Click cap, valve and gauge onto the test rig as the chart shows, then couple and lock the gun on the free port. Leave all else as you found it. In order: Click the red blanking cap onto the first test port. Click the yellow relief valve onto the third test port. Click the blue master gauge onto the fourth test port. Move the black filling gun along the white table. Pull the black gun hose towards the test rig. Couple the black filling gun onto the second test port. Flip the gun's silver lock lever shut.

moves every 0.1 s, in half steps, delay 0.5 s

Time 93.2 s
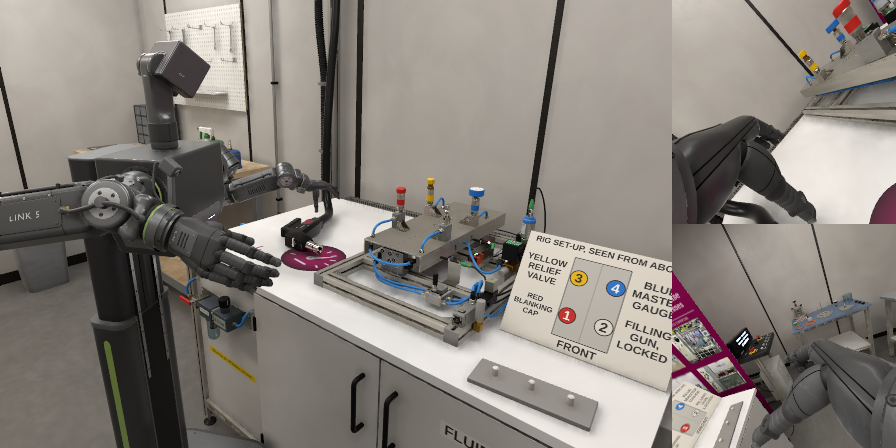C519 R471560398580542543548500412080t513490603i518589604m503590605r489590602l476588586e351556402 L490621659532592522418538458080t513511603i517412605m504411605r489410602l476412586e386609628

L485514615501540535500e583462535
L485504598497542525500e579458531
L486494582496544516500e572454527
L487488564497542506500
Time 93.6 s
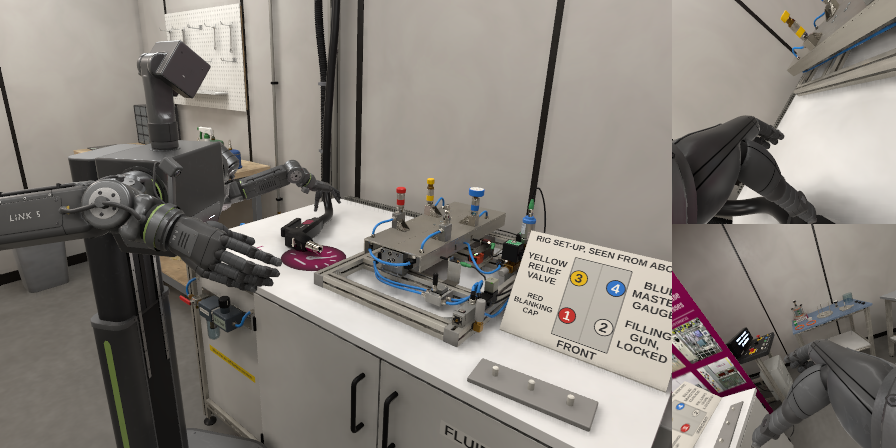C519 R471560398579542543548500412080t513490603i518589604m503590605r489590602l476588586e351556402 L489628679510596526407519468080t513511603i517412605m504411605r489410602l476412586e398606634

L490486547497538500500
L493486533499530496500
L496486521501520496500
L497490511501512496500
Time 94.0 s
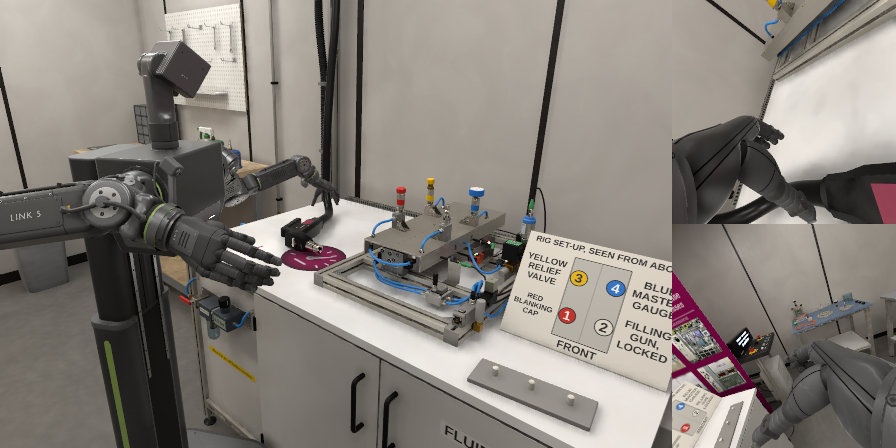C519 R471560398579542543548500412080t513490603i518589604m503590605r489590602l476588586e351556402 L486631698497597525401499490080t513511603i517412605m504411605r489410602l476412586e411600639

hold
hold
hold
hold
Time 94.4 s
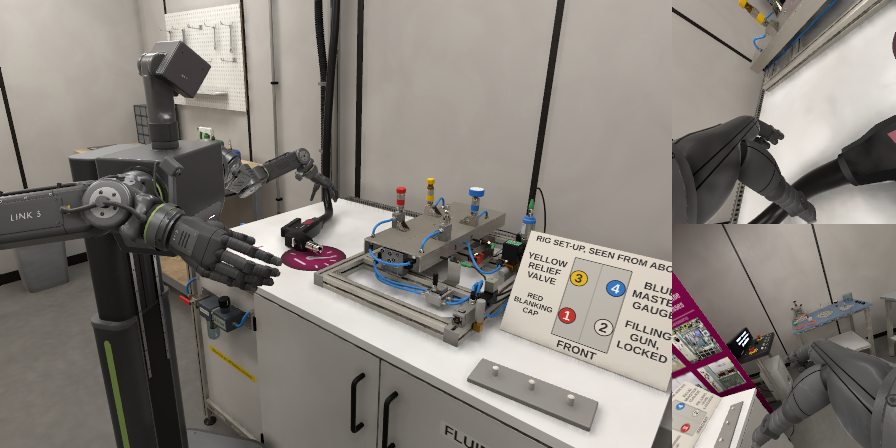C519 R471560398579542543548500412080t513490603i518589604m503590605r489590602l476588586e351556402 L485629706502597523401499511080t513511603i517412605m504411605r489410602l476412586e419593642

hold
hold
hold
L497498497
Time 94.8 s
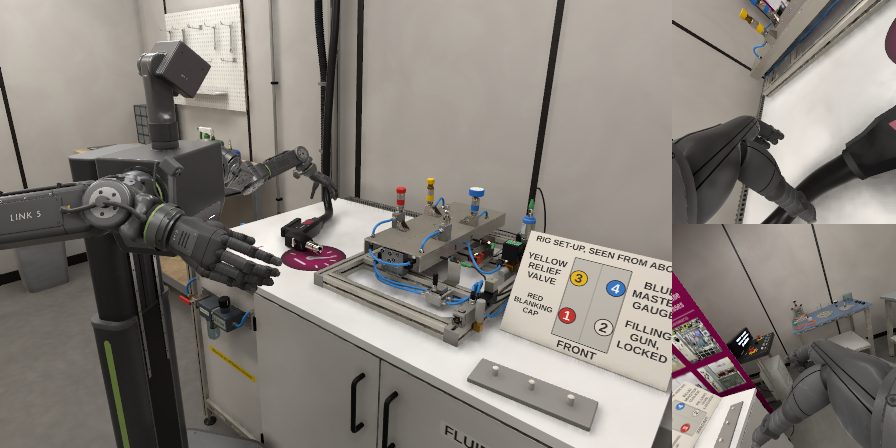C519 R471560398579542543548500412080t513490603i518589604m503590605r489590602l476588586e351556402 L485628707504597524401500515080t513511603i517412605m504411605r489410602l476412586e419593642

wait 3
L499520496t500496501i500502501m500502500r500503500l500502501
L497540494t500490503i500503501m500501500r500507500l500505503
L496558493t500473504i500512503m500506501
L494564492t500494500i500503500m500504500r500503500l500501501
L496568490t500502498i500506499m500509499r500506500l501503502
L494568492t500506497i500504498m500510499l501504502
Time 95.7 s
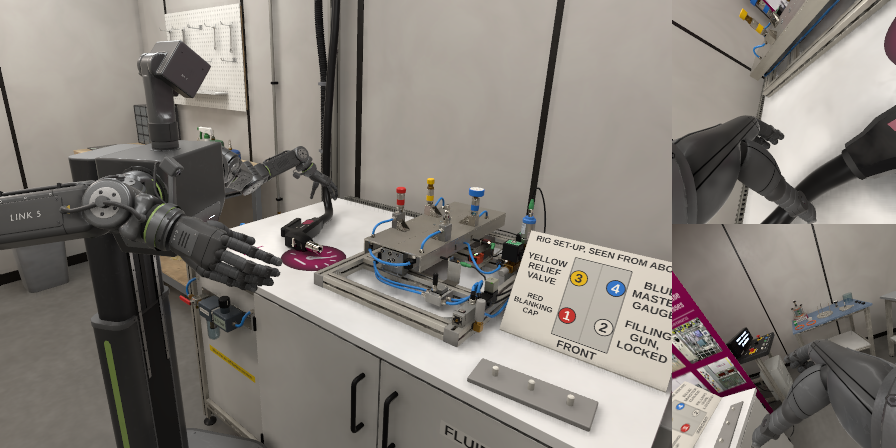C519 R471560398579542543548500412080t513490603i518589604m503590605r489590602l476588586e351556402 L485628707504597524401500515080t513510603i517413605m504411605r489410602l476412586e419593642

L494566492t500501499m500505500r500505500
L496564493t500495500i500500499m500505500r500506500l500504502
L496560496i500501500m500502500r500506500l500504502
L499556499t500485500i500507500m500504500r500506500l500508502
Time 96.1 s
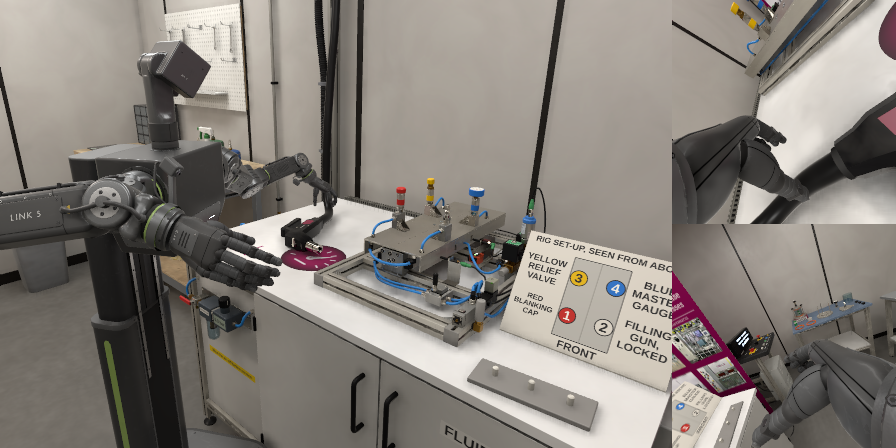C519 R471560398579542543548500412080t513490603i518589604m503590605r489590602l476588586e351556402 L484638706504597524401500514063t513494606i517421607m504416606r489417602l476416588e419597640

L499550499t500499500i500502500m500502500r500502500l500502501
L499542499t500496500i500503500m500502500r500502500l500504500
L499528499t501480496i500512499m500508499r500506500l500506500
Lt500501500i500502500m500502500r500501500l500502500
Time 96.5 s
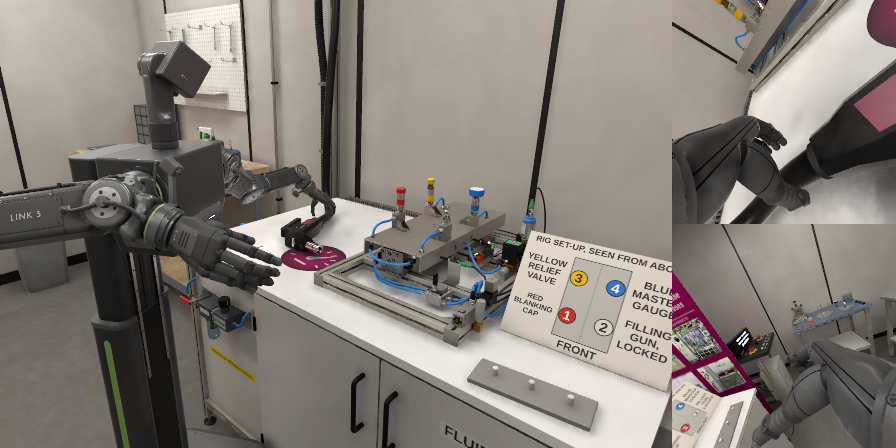C519 R471560398579542543548500412080t513490603i518589604m503590605r489590602l476588586e351556402 L484649705504597524401500515059t513497605i517425605m504425605r489425602l477421590e420601638

Lm500501500
Lt500504501i501502501m500502501r500503500l500503500
Lt500501500i501505500m500505500r500505500
Lt499500500i501505500l500504500
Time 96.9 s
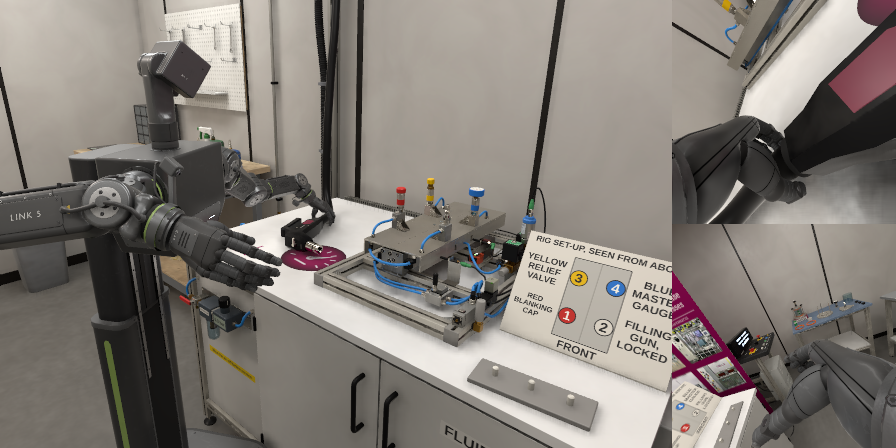C519 R471560398579542543548500412080t513490603i518589604m503590605r489590602l476588586e351556402 L484657704504597524401500515049t513490605i517429605m504427605r489429602l477427592e423602637

Lt500502500i500506500m500505500r500505500l500505500
Li500505500m500505500r500505500l500505500
Li500506500m500505500r500505500
Li500506500m500505500r500505500l500505500
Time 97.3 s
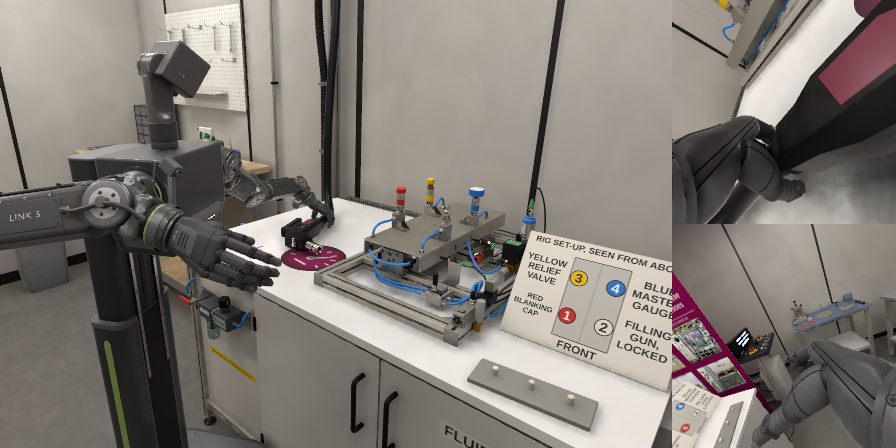C519 R471560398580542543548500412080t513490603i518589604m503590605r489590602l476588586e351556402 L484658704504597524401501515043t513488605i517434606m504432605r489432602l477430592e424602637

Li500506500m500505500r500505500
Lt500499500i500507500m500505500r500505500l500505500
Li500508499m499505500r500505500
Lt500498500i501508499m499505500r500506500l500505500
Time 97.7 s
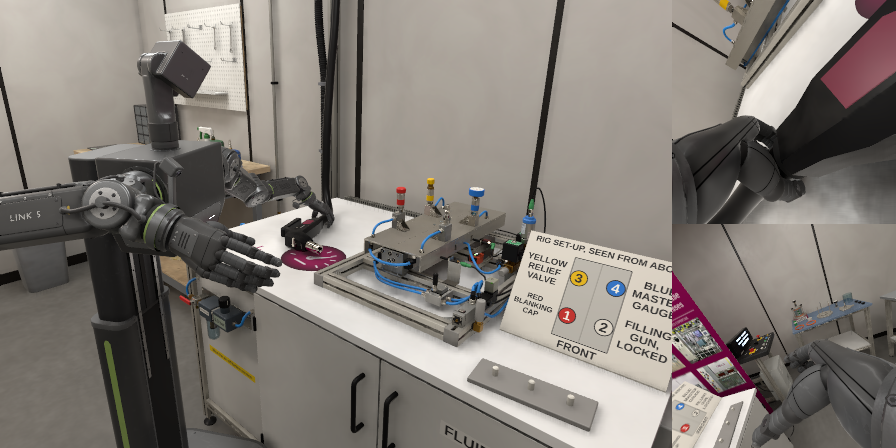C519 R471561398580542543548500412080t513490603i518589604m503590605r489590602l476588586e351556402 L484658704504597524401501515039t513490605i517438606m504438605r489439602l477435592e424602637

Li501507499m500505500r500506500
Li500505500m500505500r500501499l501505500
Lt500497500i500505500m500505500l501506500
Li500505500m500505500
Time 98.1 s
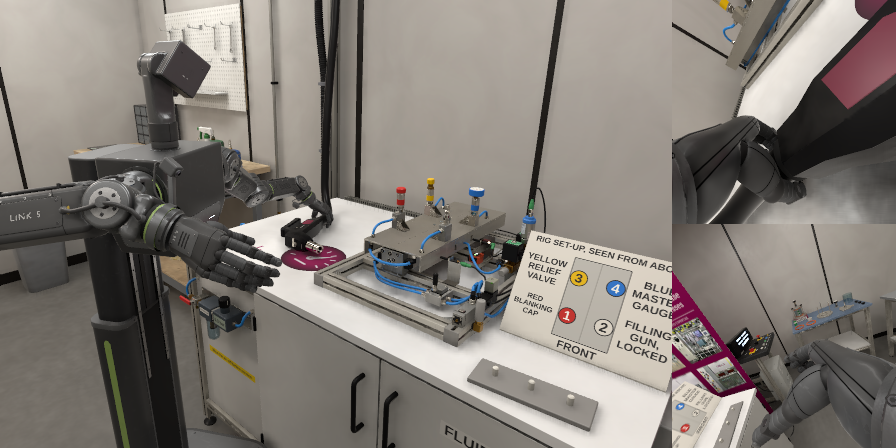C519 R471560398579542543548500412080t513490603i518589604m503590605r489590602l476588586e351556402 L484658704504597524401501515036t513492605i517442606m504444605r489442603l476437592e424602637

Li500506500m500505500l501501499
Li500506500m500505500
Li500506499m500506499
Li500506498m500507499
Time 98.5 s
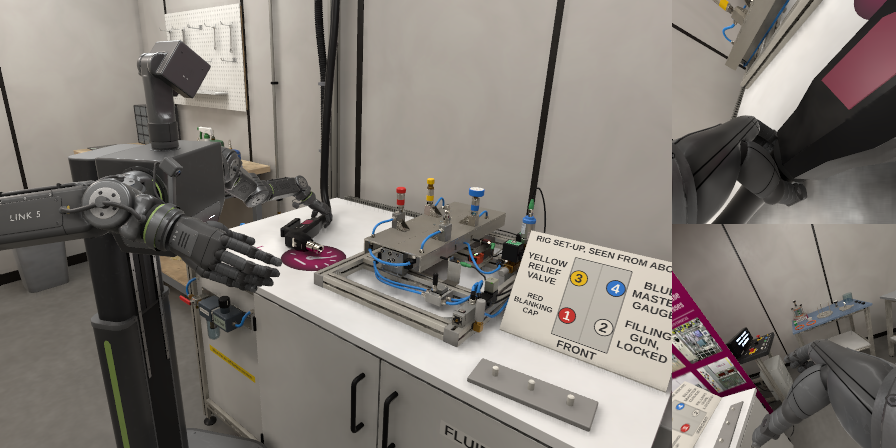C519 R471560398579542543548500412080t513490603i518589604m503590605r489590602l476588586e351556402 L484658704504597524401501515030t512493604i518450605m503450605r489443603l476439592e424602637

Lt501496500i500503499m500507499
Lt501486499i499508497m501505497l500501500
Lt503465493i498519492m502511494r501503499l500502500
Lt506449482i497528485m502515491r501505499l500503500
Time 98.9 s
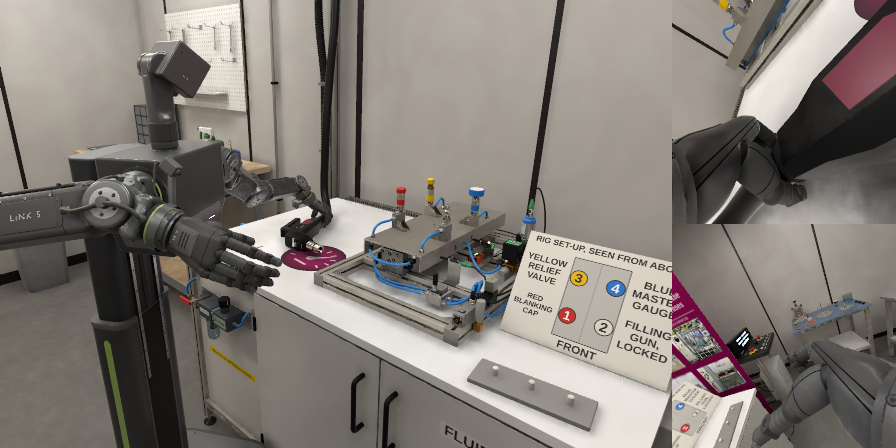C519 R471560398580542543548500412080t513490603i518589604m503590605r489590602l476588586e351556402 L484658704504597524401501515028t512495604i518454606m503454606r489443602l476439591e424602637

Lt507448478i497529483m501515491r501506499l501503500
Ll501503500
Lt508450478i496527483m501514491r500504499
Lr500504499l501503500
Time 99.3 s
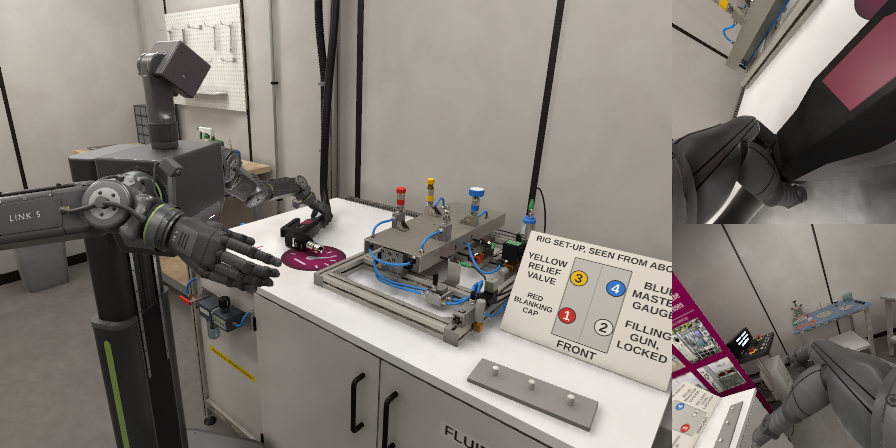C519 R471560398580542543548500412080t513490603i518589604m503590605r489590602l476588586e351556402 L484658704504597524401501515026t512494604i518456606m503456607r489444602l477440591e424602637

L500500500
hold
Lt508452479
hold
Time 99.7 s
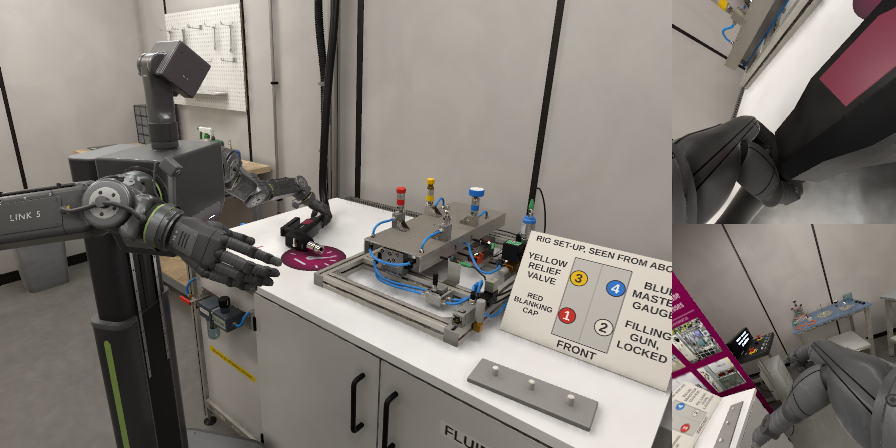C519 R471560398579542543548500412080t513490603i518589604m503590605r489590602l476588586e351556402 L484658704504597524401501516016t511488603i518460604m503459605r490448601l476442591e424602637

hold
L500476500
L499450499
L496420490499496499500
L491400477499494496500
L483396455499494490500
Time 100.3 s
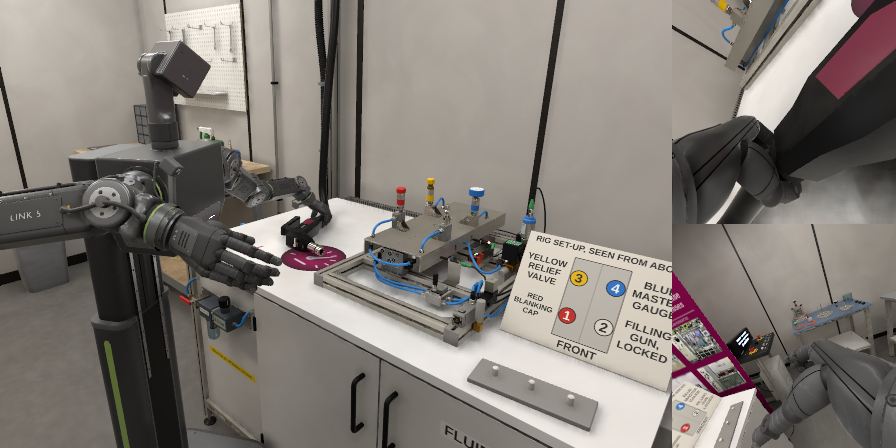C519 R471560398579542543548500412080t513490603i518589604m503590605r489590602l476588586e351556402 L483658704505597524401501516014t510487602i518461604m504460605r490448601l476442591e424602637

L470390434497492486500r500504499
L460398418496492482500e395532469
L456406408496492479500e392528463
L455410404494492477500e400526459
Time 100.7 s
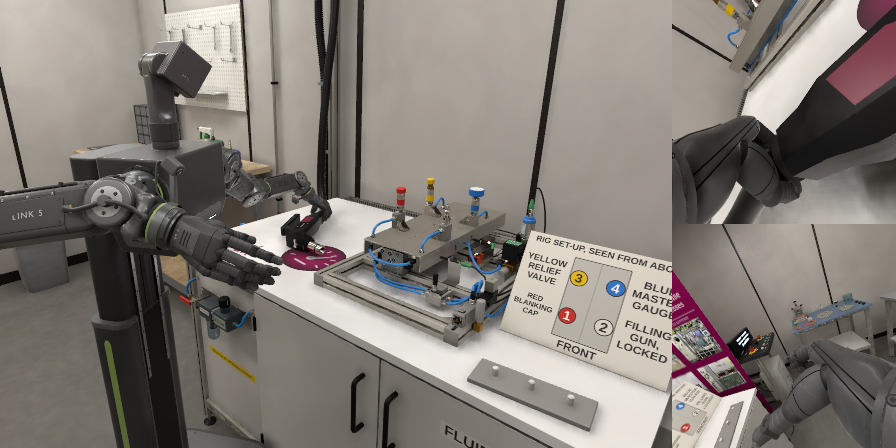C519 R472560398579543543548500412080t513490603i518589604m503590605r489590602l476588586e351556402 L483650703505597523401501515014t510487602i518461604m504460605r490448601l476442592e418602638

L455414404494492477500e412530452
L455416404493492476500e426532446
L455420404494492477500l501503500e422520448
L456422405494494477500r500504499e419508451
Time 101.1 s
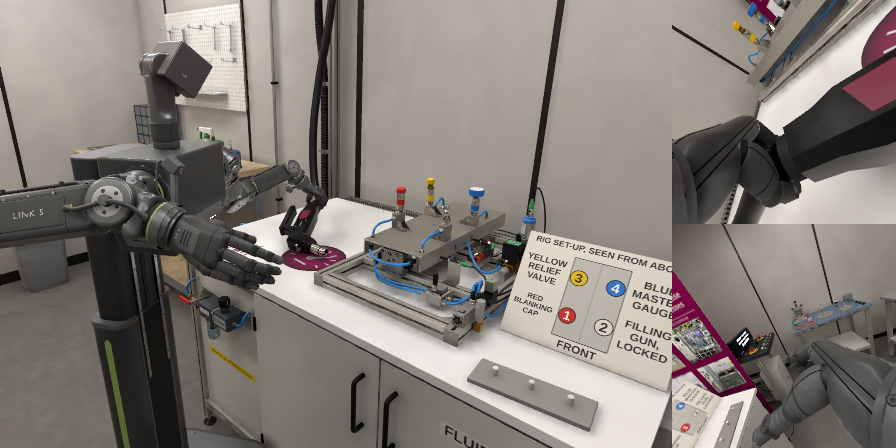C519 R472560398579543543548500412080t513490603i518589604m503590605r489590602l476588586e351556402 L479635692513597521401511512014t510487602i518461604m504460605r490448601l476443592e401608633

L456422408496494479500e426504452
L463430424496496482500r500505499l501503499e445506459
L472444441496496487500e463508466
L483462463r501506498e479506482
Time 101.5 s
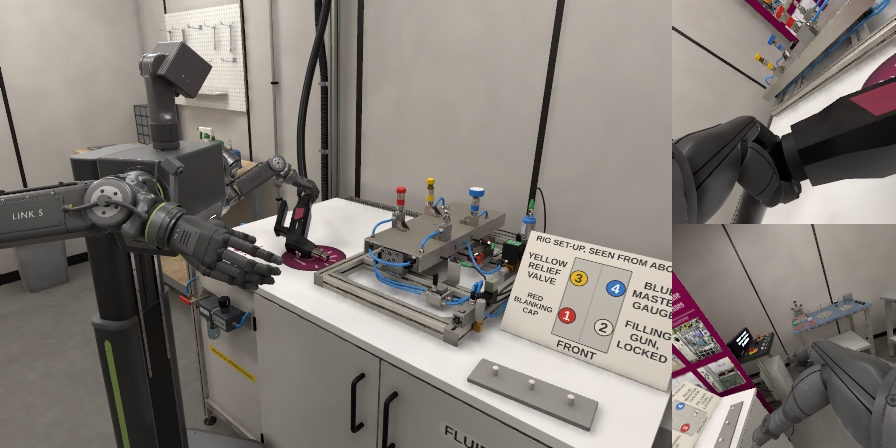C519 R472560398579543543548500412080t513490603i518589604m503590605r489590602l476588586e351556402 L472623677526595519403525507014t510487602i518461604m504461604r490449601l477443592e388613625

Lr501506498e489500494
L496484496500498500500m502514491l500502500e493498499
Le494496500
Lr500506498
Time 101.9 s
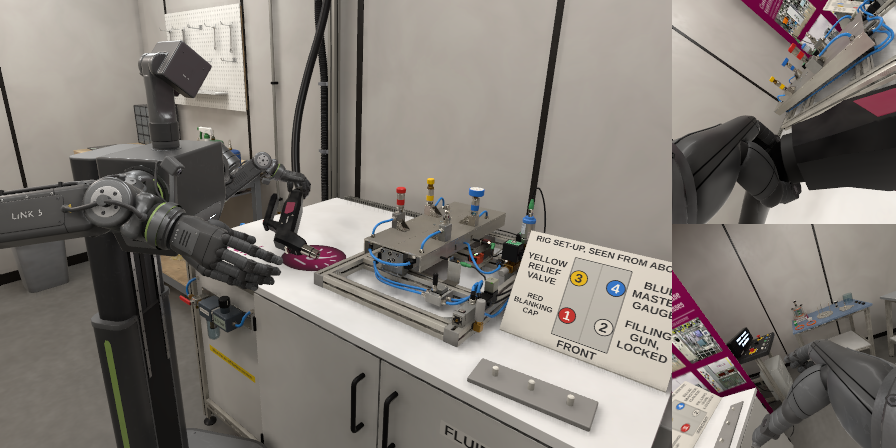C519 R471560398580542543548500412080t513490603i518589604m503590605r489590602l476588586e351556402 L466614664536592517407536505014t510487602i518461604m503460605r489449602l477444592e378615617

L496486496l500502500
hold
Lr501507498
Ll500503500
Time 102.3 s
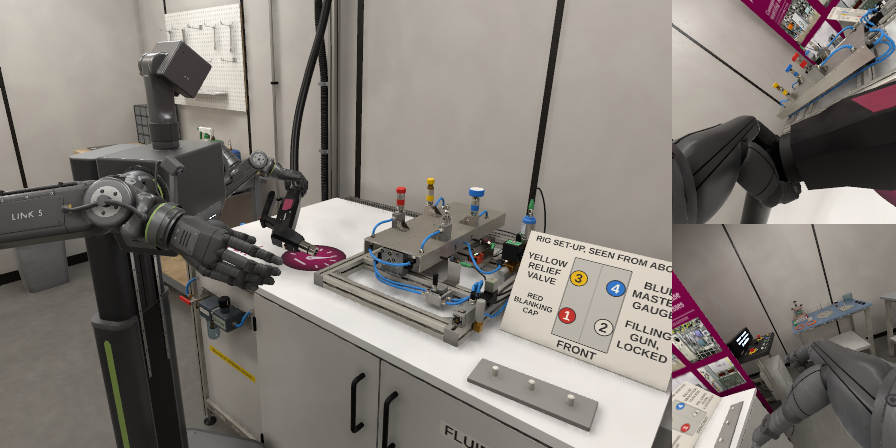C519 R472560398579543543548500412080t513490603i518589604m503590605r489590602l476588586e351556402 L466613662538591516407538504014t510487602i518461604m503460605r490449602l477445591e377615616

hold
Lr501507497
Ll501503499
hold
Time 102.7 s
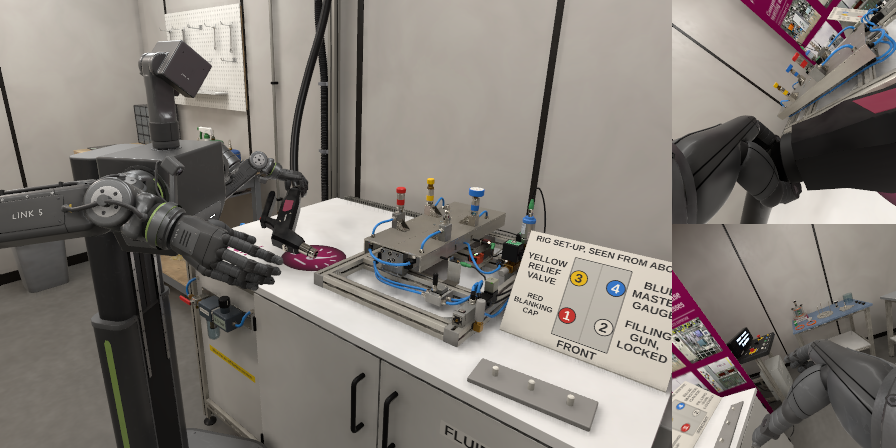C519 R471560398579543543548500412080t513490603i518589604m503590605r489590602l476588586e351556402 L466613662538591516408538504014t510487602i518461604m503460606r489450602l477445592e377615616

hold
hold
hold
hold
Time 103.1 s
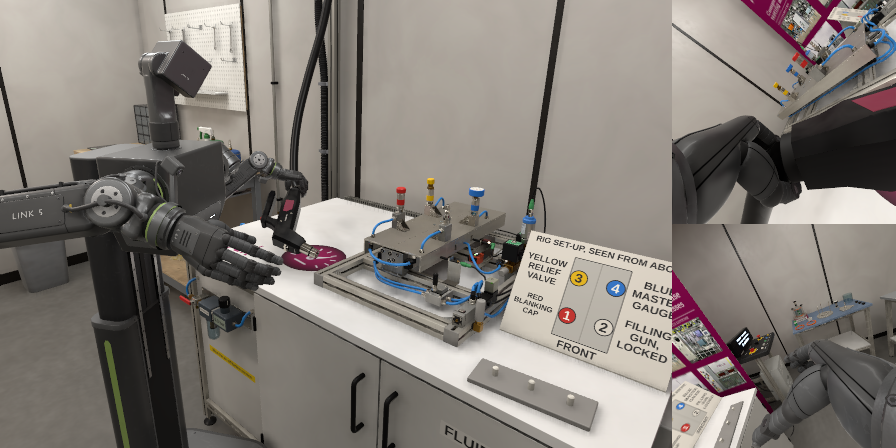C519 R471560399579543543548500412080t513490603i518589604m503590605r489590602l476588586e351556402 L466613662538591516408538504014t510487602i518461604m503460605r490450602l476446592e377615616

L496486496 B500500501
L499486496 B500499502
L500486494503500503500 B501499503
L503484492 B501499504
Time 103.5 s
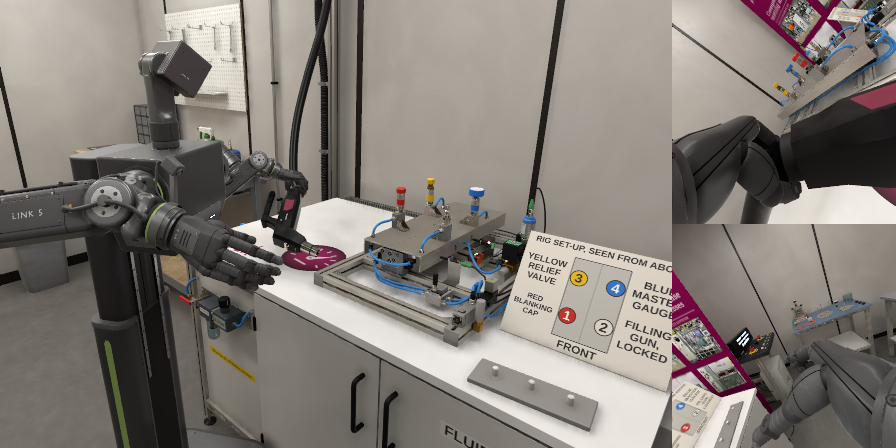C519 R471560398579543543548500412080t513490603i518589604m503590605r489590602l476588586e351556402 L466613662538591516408538504014t510487602i518461604m503460605r490450602l476446592e377615616

L506484492 B501499504
L507484493501500501500 B501498505
L507484493501502501500 B501498506
L509486492 B501497508
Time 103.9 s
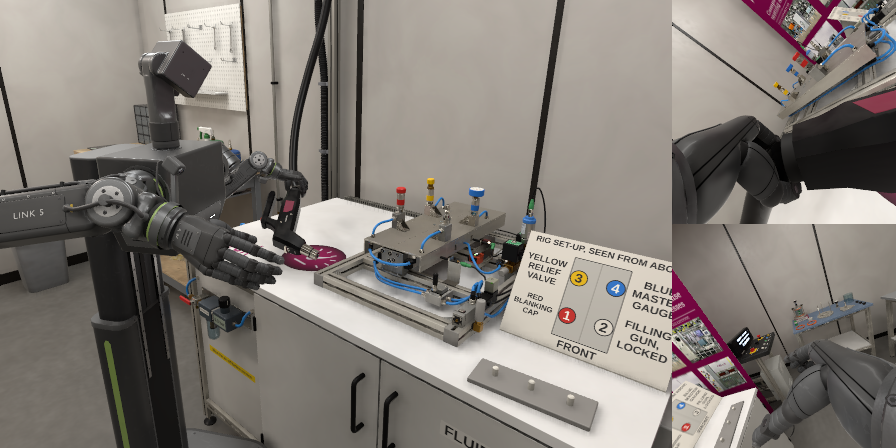C519 R472560399579543544548500413080t513490603i518589604m503590605r489590602l476588586e352556402 L466613662538591516408538504014t510487602i518461604m503460605r490450602l476446591e377615616

L511486492500502503500 B501497508
L513486490500502503500 B502497509
L516484491501502501500 B502497510
L519484491503504503500 B502497511
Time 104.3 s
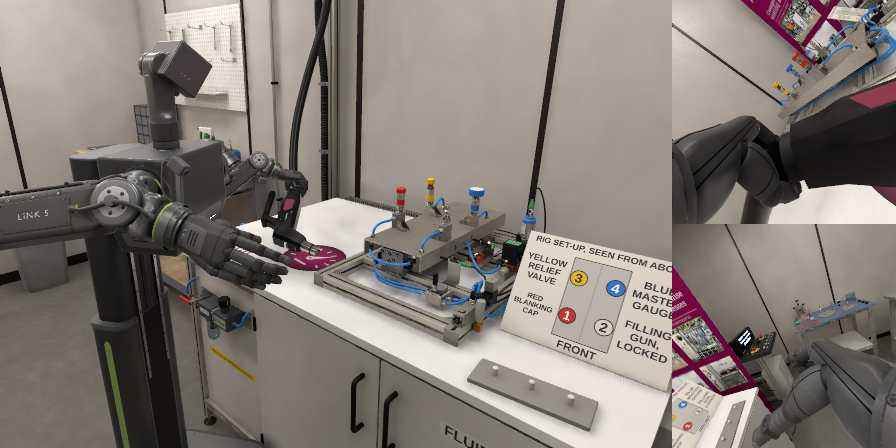C519 R474560399579543545550500413080t513490603i518589604m503590605r489590602l476588586e354556401 L466613662538591517408538504014t510487602i518461604m503460605r490450602l476446592e377615616

L520484490503504503500 B502497511
L519486488503504503500 B503496512
L522486489501504501500 B503495513
L524484487501504502500 B503495514
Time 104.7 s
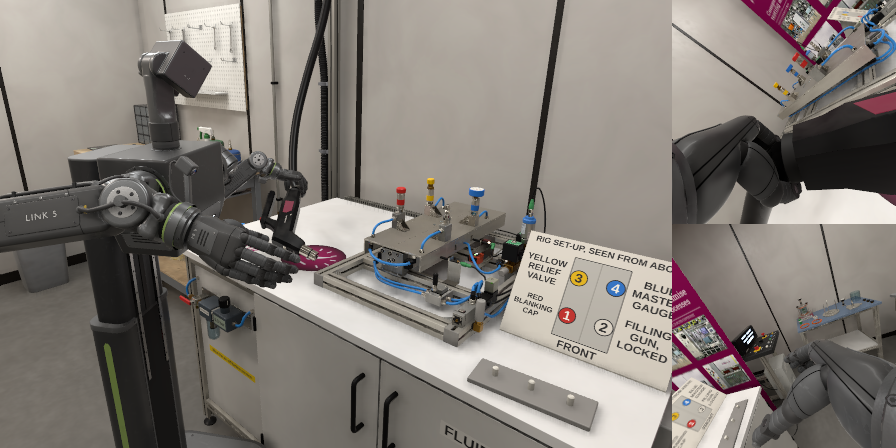C519 R478560400577543547552500415080t513490603i518589604m503590605r489590602l476588586e357556398 L466613662538591516408538504014t510487602i518461604m503460605r490450602l476446591e377615616

L527484488501506502500 B502496515
L527486488501506502500 B503495516
L530486489501506502500 B503495516
L530484486500506503500 B503494517
